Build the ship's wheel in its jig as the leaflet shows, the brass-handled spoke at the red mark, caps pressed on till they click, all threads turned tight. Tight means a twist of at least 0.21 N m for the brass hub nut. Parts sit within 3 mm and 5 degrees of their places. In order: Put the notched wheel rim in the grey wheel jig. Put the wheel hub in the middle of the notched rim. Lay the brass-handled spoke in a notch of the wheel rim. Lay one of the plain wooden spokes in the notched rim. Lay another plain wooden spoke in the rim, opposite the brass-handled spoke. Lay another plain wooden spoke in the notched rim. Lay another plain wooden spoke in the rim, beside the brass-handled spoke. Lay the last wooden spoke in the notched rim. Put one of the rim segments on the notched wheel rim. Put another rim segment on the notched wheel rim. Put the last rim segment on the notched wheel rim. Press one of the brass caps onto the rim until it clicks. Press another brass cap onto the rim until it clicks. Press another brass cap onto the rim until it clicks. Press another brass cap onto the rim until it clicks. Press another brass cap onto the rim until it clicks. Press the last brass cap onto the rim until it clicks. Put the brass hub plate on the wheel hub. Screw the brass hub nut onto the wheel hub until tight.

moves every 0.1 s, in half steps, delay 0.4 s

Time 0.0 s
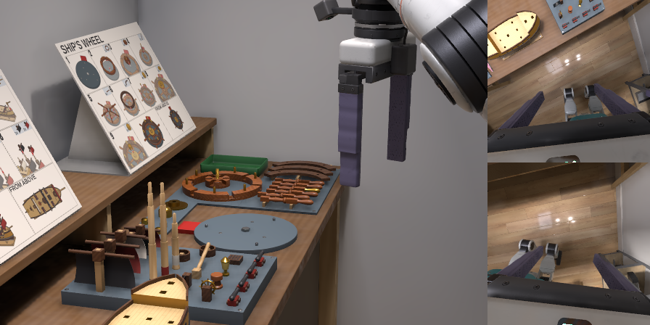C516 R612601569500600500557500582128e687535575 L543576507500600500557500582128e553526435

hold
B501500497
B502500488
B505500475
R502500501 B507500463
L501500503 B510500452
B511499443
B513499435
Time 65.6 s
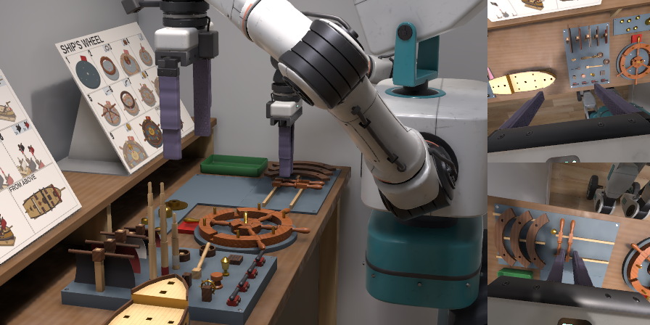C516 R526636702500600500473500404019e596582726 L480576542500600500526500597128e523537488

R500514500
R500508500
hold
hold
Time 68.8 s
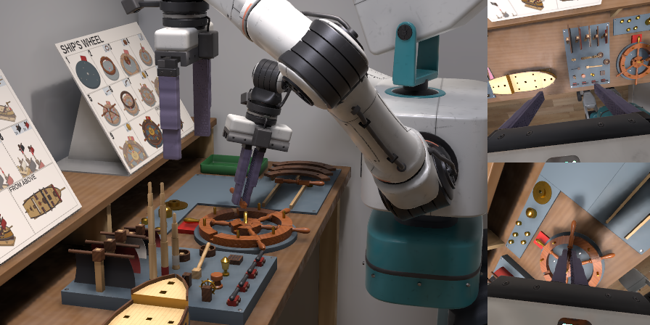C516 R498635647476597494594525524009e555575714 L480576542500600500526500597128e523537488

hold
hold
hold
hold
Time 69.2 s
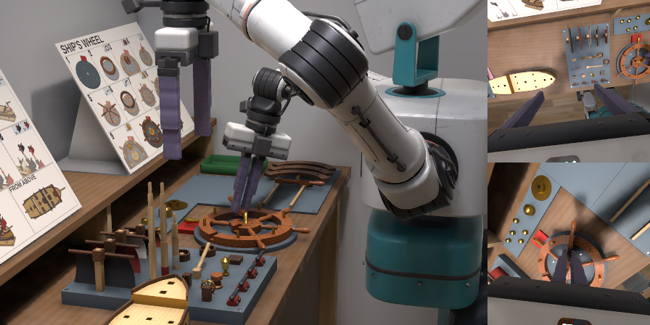C516 R498638646475597494594526524009e554578714 L480576542500600500526500597128e523537488

hold
R502506501
R501510503
R499512502
R500510500
R503506499
R504502500
R502502501503500495500
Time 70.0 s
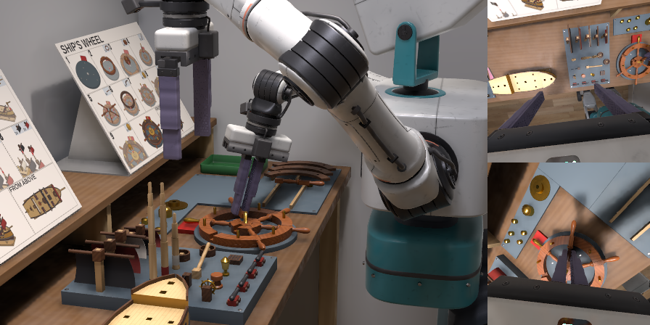C516 R498640647475597494594526524009e554578715 L480576542500600500526500597128e523537488

R502504501504500489500
R501506498505500482500
R501506498504498480500
R500508500505498478500
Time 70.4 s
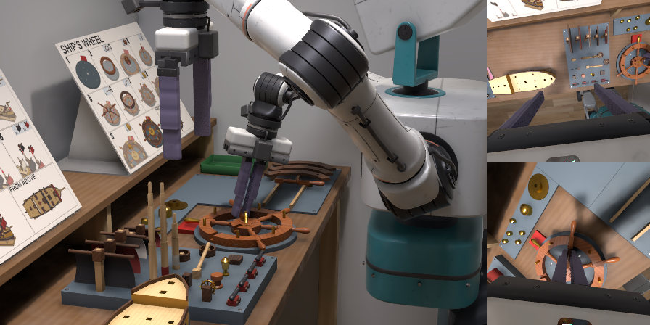C516 R498641647475597494594526524009e555579715 L480576542500600500526500597128e523537488

R499508502504500480500
R500508500504500484500
R500506500503500490500
hold
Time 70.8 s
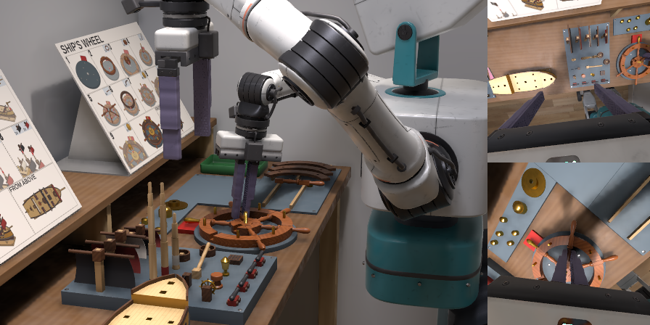C516 R498642646491600498596509525009e547578710 L480576542500600500526500597128e523537488

hold
R500502500500500500510
hold
hold
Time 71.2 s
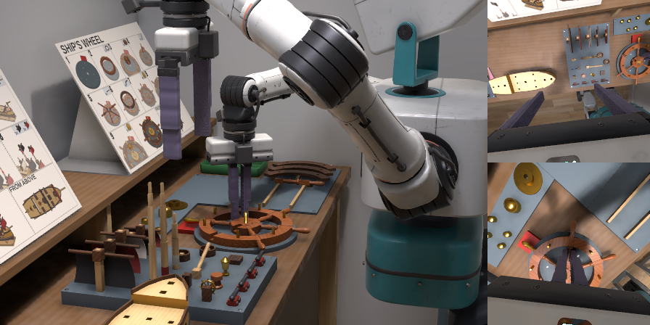C516 R498643647500600500597500525009e544578707 L480576542500600500526500597128e523537488

hold
R500498500
R500480500e503482499
R499460502
R503448511500498500500
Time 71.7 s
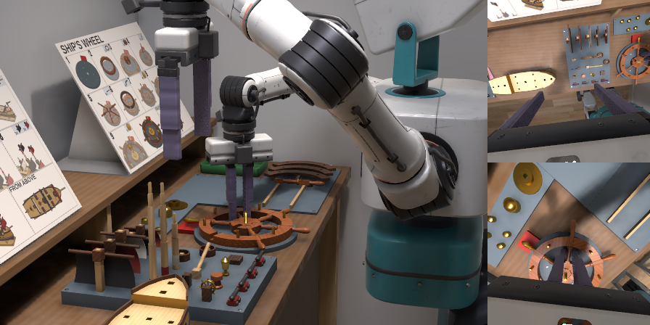C516 R498643647500600500597500525019e543578707 L480576542500600500526500597128e523537488

R512446525500492500500
R527456556500476500500
R541474587500460500500
R549490607500448500500
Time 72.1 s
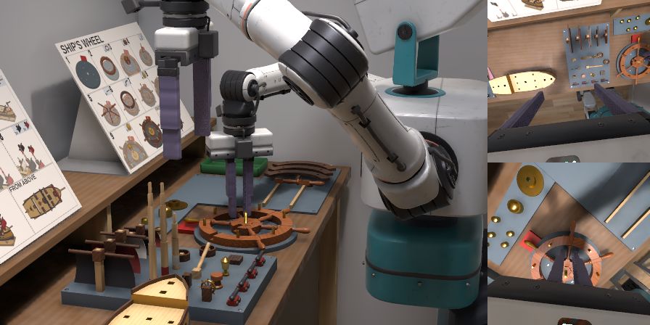C516 R498638647500600500597500526019e545574707 L480576542500600500526500597128e523537488

R551498610501440498500
R552500613501438498500
R552502613501438498500e602520535
R552502613503438499500e600516525
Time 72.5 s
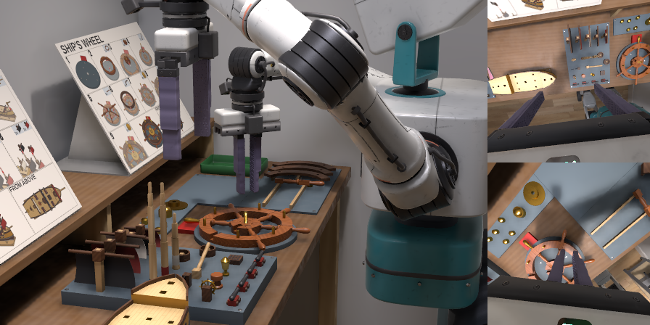C516 R505630661499600499589501546019e560575717 L480576542500600500526500597128e523537488

R551502610503440499500e596514516
R547506601503450499500
R540512586501464498500
R526518557501480498500
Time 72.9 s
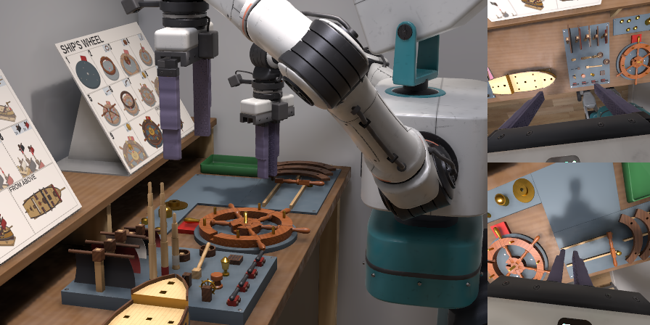C516 R517630686500600499558501581019e582579725 L480576542500600500526500597128e523537488

R514522533503492499500
R506518515
R503512504
R500506500
